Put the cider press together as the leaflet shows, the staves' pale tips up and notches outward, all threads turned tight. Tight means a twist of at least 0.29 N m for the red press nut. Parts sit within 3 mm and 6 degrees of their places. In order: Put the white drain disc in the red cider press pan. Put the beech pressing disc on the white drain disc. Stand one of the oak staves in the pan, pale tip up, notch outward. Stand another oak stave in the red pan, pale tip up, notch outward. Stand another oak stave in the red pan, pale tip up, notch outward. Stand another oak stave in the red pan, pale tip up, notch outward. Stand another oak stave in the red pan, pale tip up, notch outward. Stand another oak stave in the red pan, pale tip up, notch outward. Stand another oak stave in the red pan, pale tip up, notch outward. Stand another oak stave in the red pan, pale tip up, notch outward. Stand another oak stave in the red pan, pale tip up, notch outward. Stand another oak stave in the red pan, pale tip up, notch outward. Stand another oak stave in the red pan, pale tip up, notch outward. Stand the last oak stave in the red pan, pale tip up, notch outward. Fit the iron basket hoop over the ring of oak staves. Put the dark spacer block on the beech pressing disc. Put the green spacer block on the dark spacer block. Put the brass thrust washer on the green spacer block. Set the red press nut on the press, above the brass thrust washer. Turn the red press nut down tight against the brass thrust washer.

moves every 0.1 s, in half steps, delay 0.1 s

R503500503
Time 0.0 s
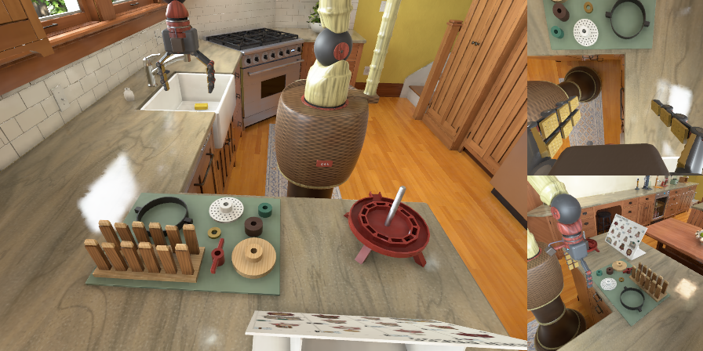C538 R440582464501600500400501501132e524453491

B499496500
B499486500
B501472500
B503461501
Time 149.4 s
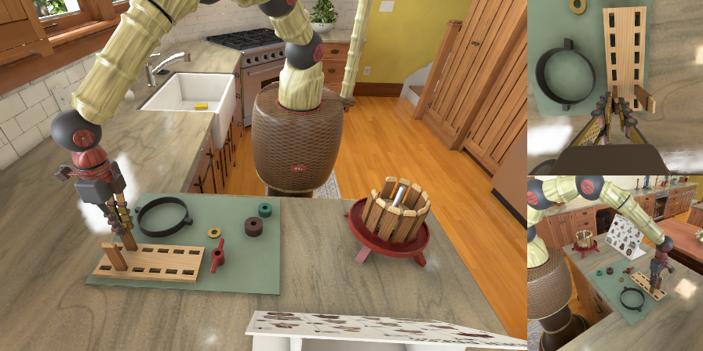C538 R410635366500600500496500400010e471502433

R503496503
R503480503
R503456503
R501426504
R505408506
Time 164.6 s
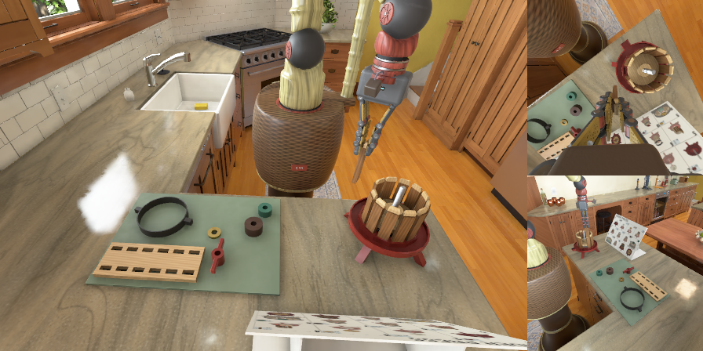C538 R565586390498600500583501445010e543453476

R546584512
R518610506
R507614502
R504596502
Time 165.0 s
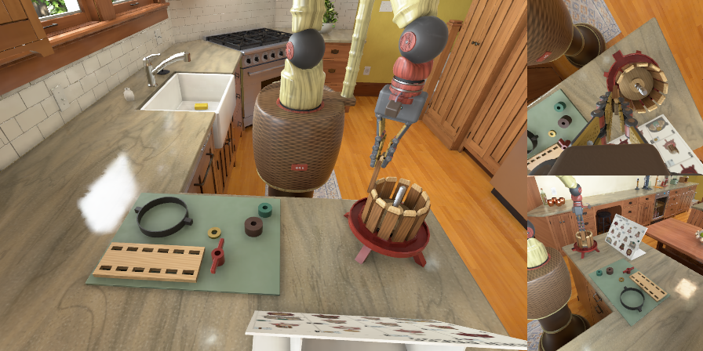C538 R576601393499600501584501446010e549458467

R503572503
R504542505
R504518505
R503504503500500500500
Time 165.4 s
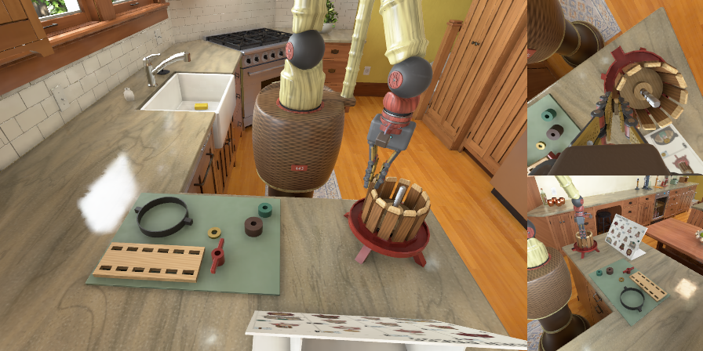C538 R576616393500600500584501446010e553463458

hold
hold
R506502501
R508506501500500503500
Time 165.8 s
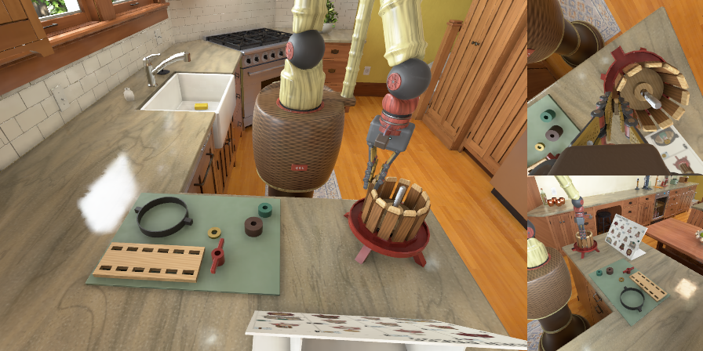C538 R576616393500600500584500446010e553464458

R510510502
R507514502
R503514503
R503512503
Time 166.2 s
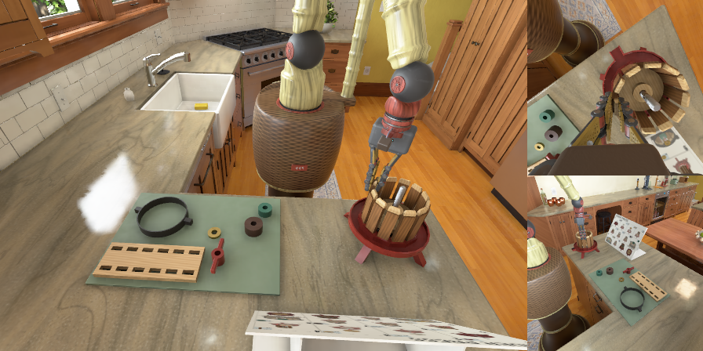C538 R578618392499600501584502446010e554465456

R503512503
R503512503
R503512503
R503512503
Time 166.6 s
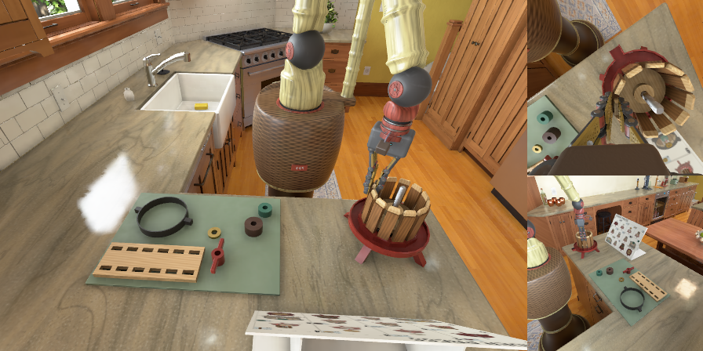C538 R577620392499600500584501446010e555466455

R503514503
R503514503
R501502504
R503502503
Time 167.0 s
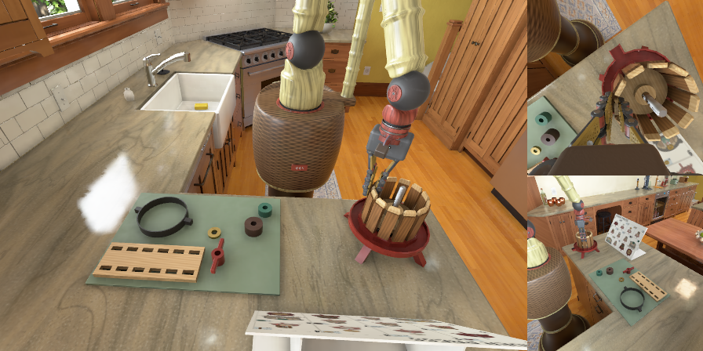C538 R577622392499600501584501446010e555467453

hold
hold
hold
hold
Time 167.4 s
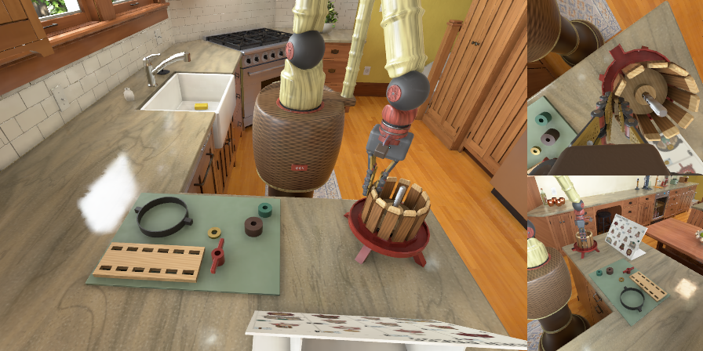C538 R577622392499600501584501446010e555467453

R503502503498500501514
hold
hold
hold
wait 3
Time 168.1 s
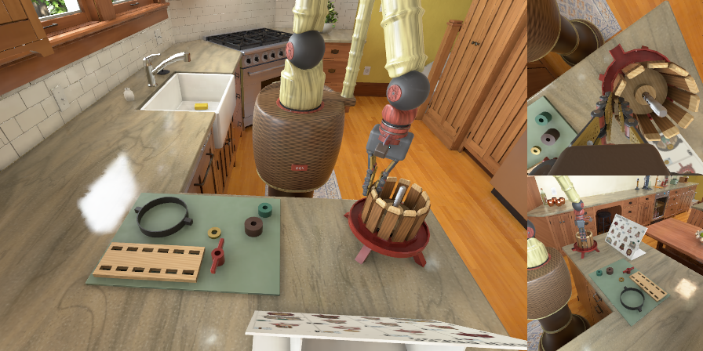C538 R577622392499600500584501446010e555467454

hold
hold
hold
hold
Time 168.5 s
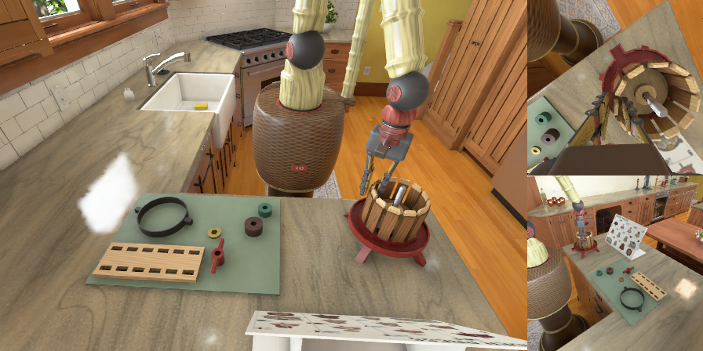C538 R577622392498600500584501446024e555467454

R504484505
R504462505
R503434503
R498414504
